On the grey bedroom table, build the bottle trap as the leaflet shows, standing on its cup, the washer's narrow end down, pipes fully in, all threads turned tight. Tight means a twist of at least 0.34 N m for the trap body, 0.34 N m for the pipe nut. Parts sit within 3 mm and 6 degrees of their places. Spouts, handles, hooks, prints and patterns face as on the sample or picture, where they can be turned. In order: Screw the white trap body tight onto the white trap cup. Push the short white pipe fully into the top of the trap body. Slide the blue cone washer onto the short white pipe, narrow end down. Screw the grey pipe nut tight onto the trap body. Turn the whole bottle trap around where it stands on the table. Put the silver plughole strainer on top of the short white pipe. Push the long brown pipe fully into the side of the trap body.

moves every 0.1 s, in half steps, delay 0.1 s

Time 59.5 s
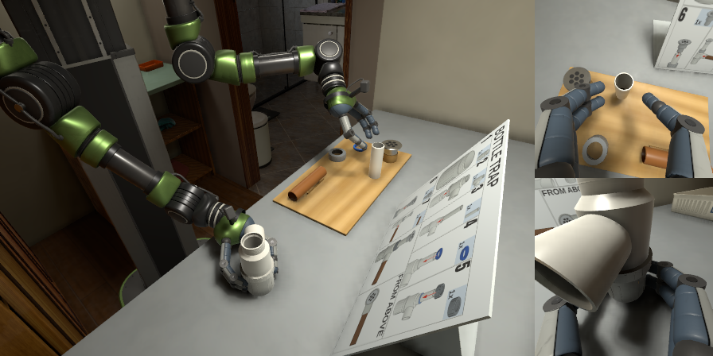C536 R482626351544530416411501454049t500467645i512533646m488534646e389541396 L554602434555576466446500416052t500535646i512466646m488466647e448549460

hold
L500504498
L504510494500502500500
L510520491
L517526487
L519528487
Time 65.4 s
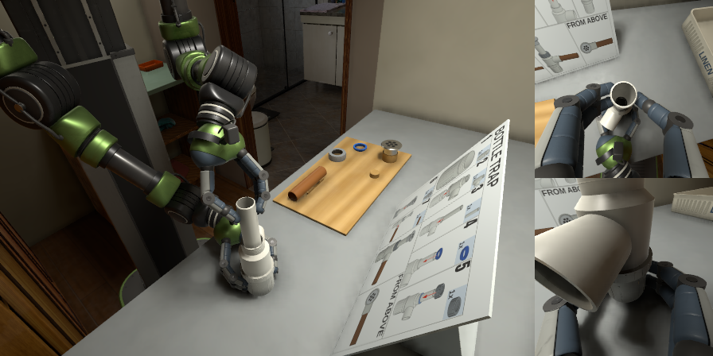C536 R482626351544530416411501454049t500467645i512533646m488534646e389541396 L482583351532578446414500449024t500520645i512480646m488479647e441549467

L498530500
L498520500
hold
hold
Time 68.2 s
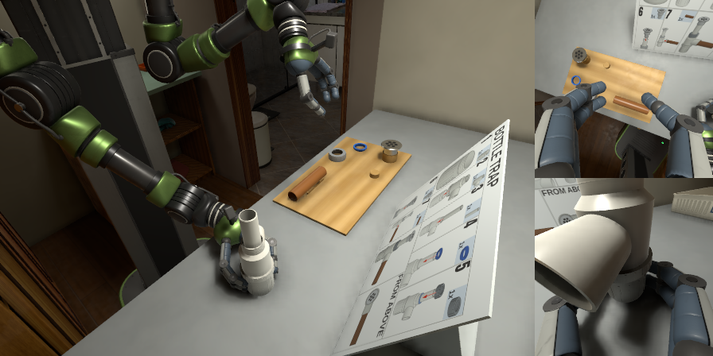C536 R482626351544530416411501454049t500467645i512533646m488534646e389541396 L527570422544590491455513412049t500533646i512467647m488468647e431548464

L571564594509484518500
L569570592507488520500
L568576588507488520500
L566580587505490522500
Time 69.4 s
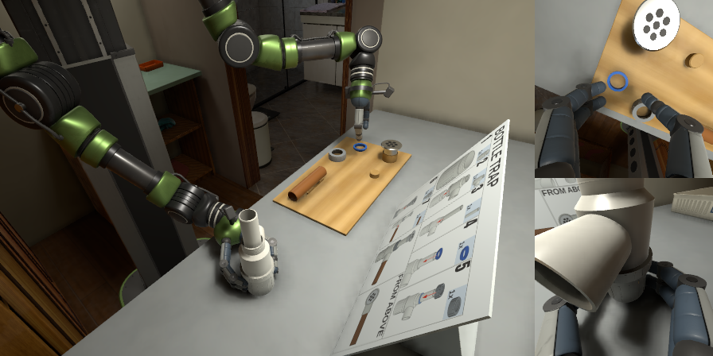C536 R482626351544530416411500454049t500467645i512533646m488534646e389542396 L559614464505600500466502406049t500533646i512467647m488468647e476543465

L505544510500504508500
L500524502
hold
hold
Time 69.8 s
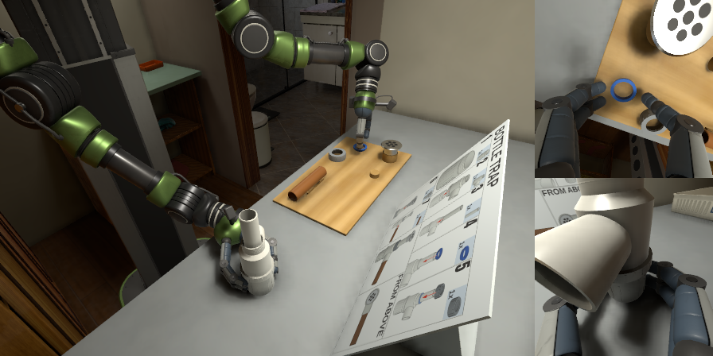C536 R482626351544530416411501454049t500467645i512533646m488534646e388542396 L560622466500600500465500406049t500533646i512467647m488468647e485539468

hold
Lm500501500
L498502500t500496499i500503499m500504499
L496508502t500498500i500502500m500502500
L496510502t500497499i500503499m500503499
L498512502t500500501i500501500m500499500
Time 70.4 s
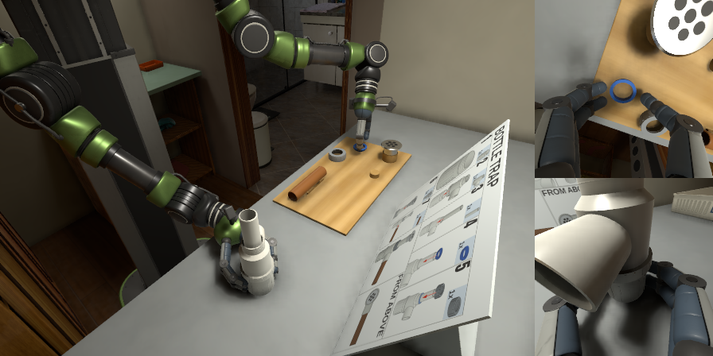C536 R482626351544530416411501454049t500467645i512533646m488534646e389542396 L560622466500600500464500407045t500531645i512469646m488470647e485539468

L498512500m500499500
L498512500m500499500
L498510500
L498510500
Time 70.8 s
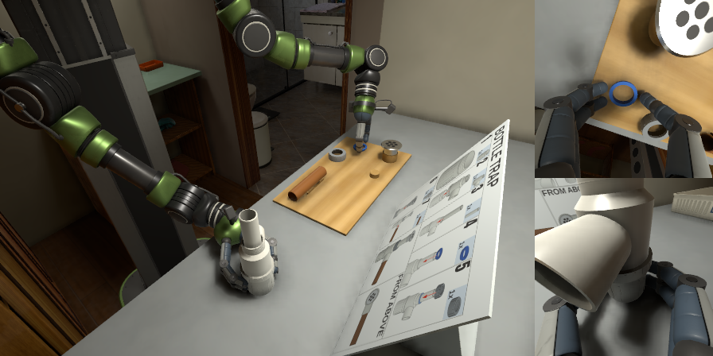C536 R482626351544530416411501454049t500467645i512533646m488534646e389542396 L560625466500600500465500407045t500531646i512470646m488469647e486539468

L498508500
L496508500
R498498500 L498498500
Lt500501499
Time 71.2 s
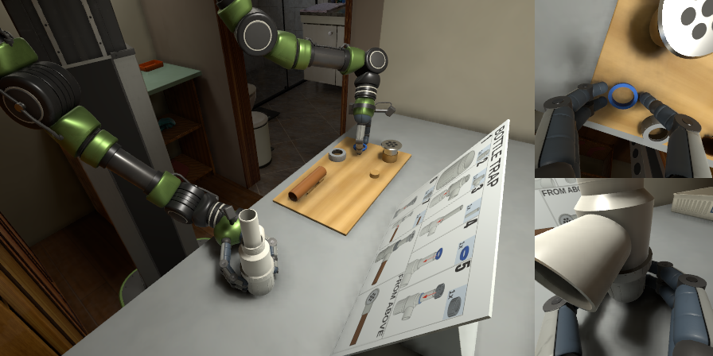C536 R482626351544530416411501454049t500467645i512533646m488534646e389541396 L560626466500600500464500407044t500531646i512470646m488469646e487538468

hold
hold
hold
hold
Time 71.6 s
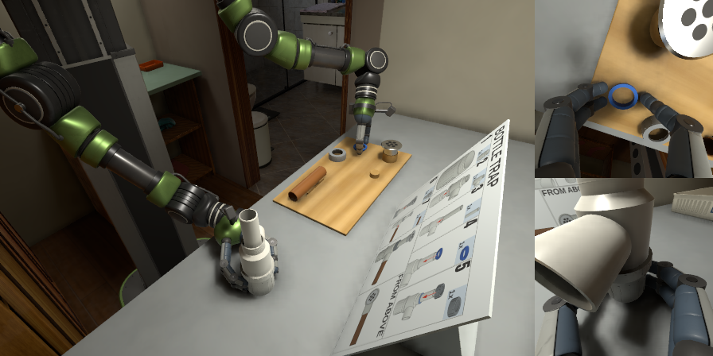C536 R482626351544530416411500454049t500467645i512533646m488534646e388542396 L560626466500600500464500407045t500532645i512470646m488469646e487538468

Lt500497500i500503500m500504500
Lt500496500i500504500m500505500
hold
Lt500496500i500504500m500505500
Lt500496500i500504500m500505500
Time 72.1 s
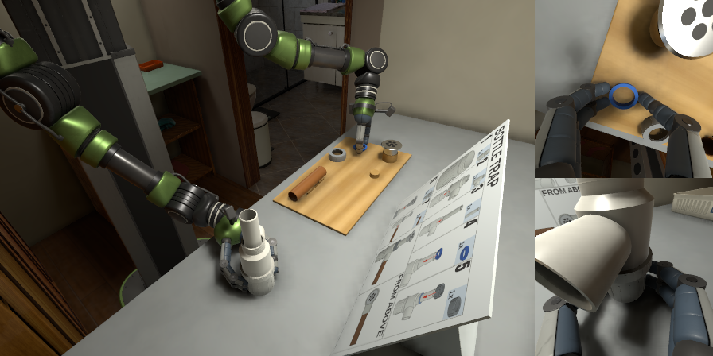C536 R482626351544530416411501454049t500467645i512533646m488534646e388542396 L560626466500600500464500407038t500528645i512474646m488474646e487538468

Lt500501500m500499500
Li500504501m500499500
Lt500498500i500500501m500502499
Lt500495499i500501499m500504499
Li500500499
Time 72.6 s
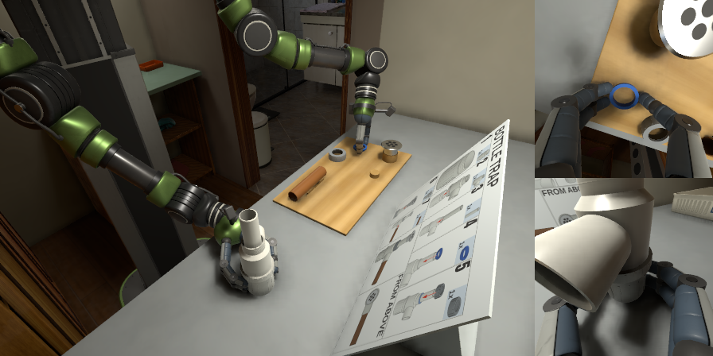C536 R482626351544530416411501454049t500467645i512533646m488534646e388542396 L560626466500600500464500407037t500529645i512476647m488474646e487538468

hold
Lt500497500i500501500
hold
Li500502500
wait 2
L496488500
L492474496
L481456477
L466442454
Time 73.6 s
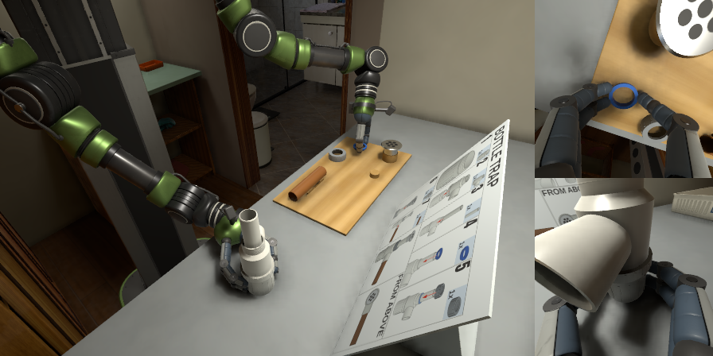C536 R482626351544530416411500454049t500467645i512533646m488534646e388542396 L560625466500600500464500407035t500527645i512476646m488474646e486539468

L449440429
L436442411
L429448398t500496499i500502499m500504500
L425452392i500503499
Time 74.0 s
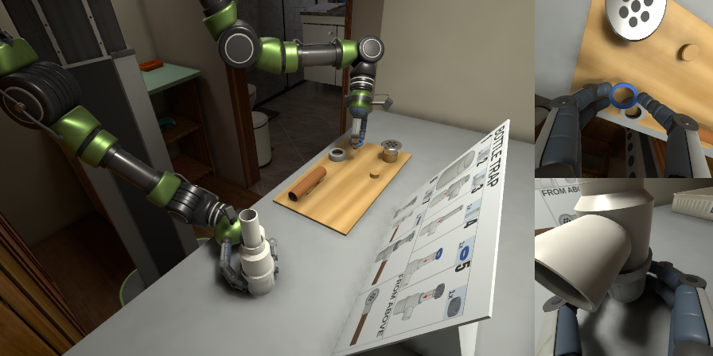C536 R482626351544530416411501454049t500467645i512533646m488534646e388542396 L553615455500600500464500407035t500527645i512476646m488474646e474544463

L425456392
L425456392t500496499m500505499
L425456392498502500500
L425456394
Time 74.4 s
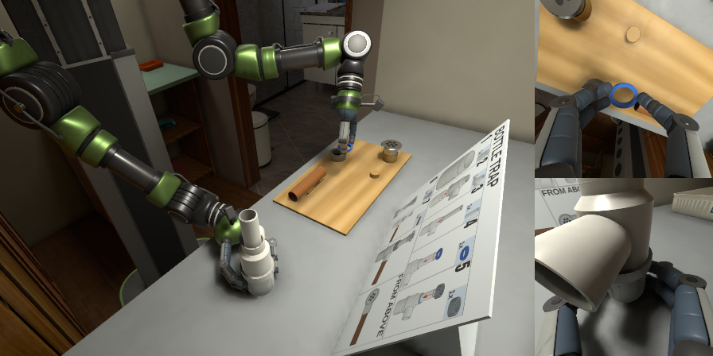C536 R482626351544530416411500454049t500467645i512533646m488534646e388542396 L539606434500600500464500407035t500527645i512476646m488475647e458548458

L425456392
L425456392
L425456392
L425456394
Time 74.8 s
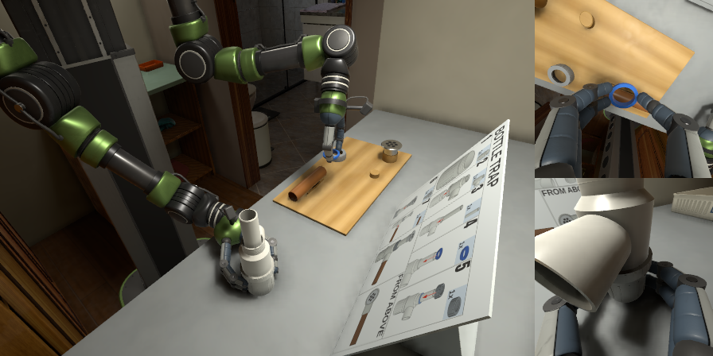C536 R482626351544530416411500454049t500467645i512533646m488534646e389542396 L527599415501600500464500407035t500527645i512476646m488475647e450549458

L425456394
L425456392
L425456392
L425456392
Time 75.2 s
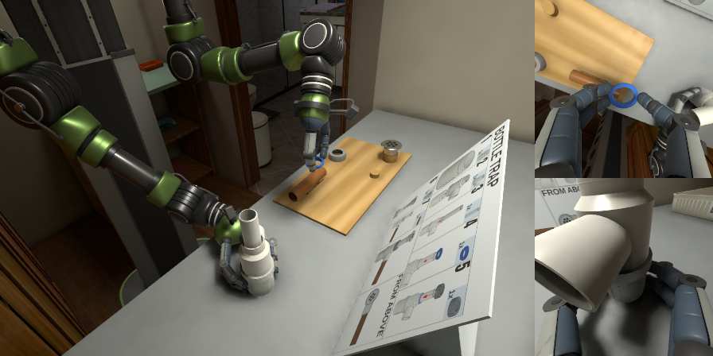C536 R482626351544530416411500454049t500467645i512533646m488534646e389542396 L516593399501600500464500407035t500527645i512476646m488475647e447549458

L425456392
L425456392498502502500
L425456392
L425456392
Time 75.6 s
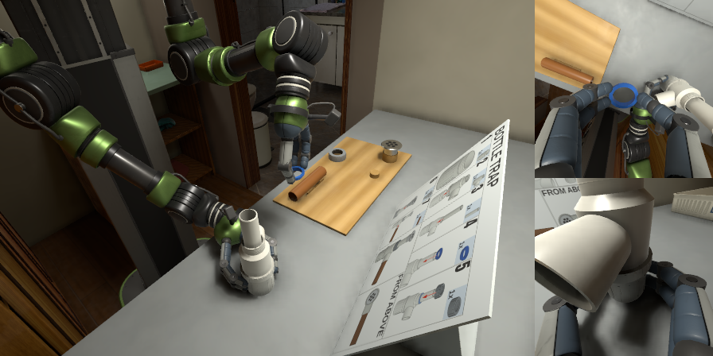C536 R482626351544530416411500454049t500467645i512533646m488534646e389542396 L503585380501600500464500407035t500527645i512476646m488475647e449549456

L425456392
L425460394
L433472405
L442486419
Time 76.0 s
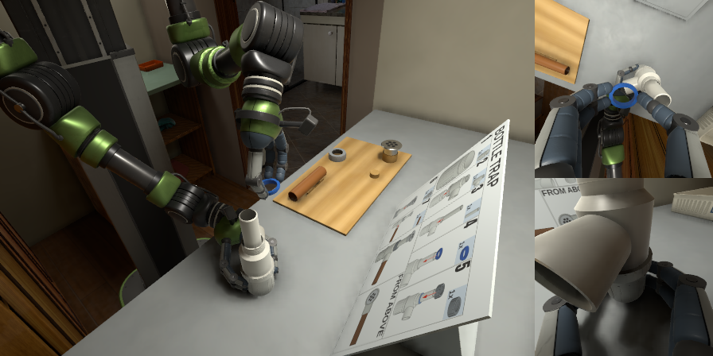C536 R482626351544530416411500454049t500467645i512533646m488534646e389542396 L491578362500600500463500407035t500527645i512476646m488475647e452548447

L459504444
L476514469
L489514487
hold
